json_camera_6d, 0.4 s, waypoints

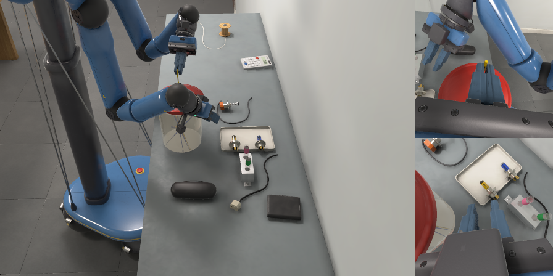R 18 -71 1458, 49 27 83, 81 22 -55, 23. L -102 -239 1446, -15 95 -27, -98 -12 14, 3. Base. Camera 1096, 0 -75 -66
{"right": {"position": [0.018, -0.071, 1.458], "rotation": [0.328, -0.938, 0.111, 0.807, 0.217, -0.549], "gripper": 0.023}, "left": {"position": [-0.102, -0.239, 1.446], "rotation": [-0.102, -0.287, -0.953, -0.983, -0.118, 0.141], "gripper": 0.003}, "base": [0.000, 0.000, 0.000]}

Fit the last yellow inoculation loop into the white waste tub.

{"right": {"position": [0.018, -0.071, 1.458], "rotation": [0.328, -0.938, 0.111, 0.807, 0.217, -0.549], "gripper": 0.023}, "left": {"position": [-0.102, -0.175, 1.501], "rotation": [-0.125, -0.150, -0.981, -0.983, -0.118, 0.144], "gripper": 0.000}, "base": [0.000, 0.000, 0.000]}
